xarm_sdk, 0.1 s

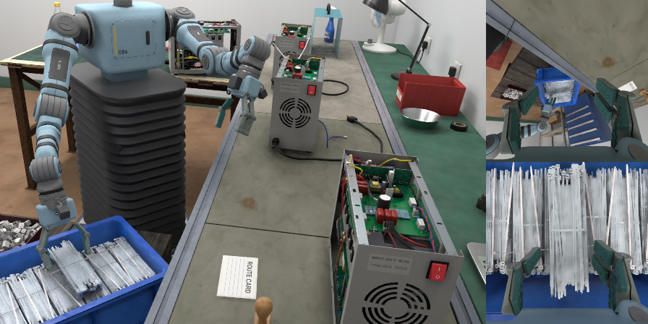R 540 -423 132, 37 1 -93, 0 -100 -1, 89. L 586 44 412, 17 -49 -86, 99 4 17, 95. Camera 1562 -694 908, -70 57 -44, 61 79 5
right.set_servo_cartesian([539.6, -423.3, 132.2, -179.5, -21.9, -0.5])
right.set_gripper_position(630)
left.set_servo_cartesian([585.9, 44.4, 412.2, 169.1, 29.1, 87.2])
left.set_gripper_position(674)

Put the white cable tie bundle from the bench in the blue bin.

right.set_servo_cartesian([539.6, -422.7, 132.7, -179.7, -21.9, -0.4])
right.set_gripper_position(637)
left.set_servo_cartesian([585.5, 44.9, 412.5, 169.0, 29.2, 87.2])
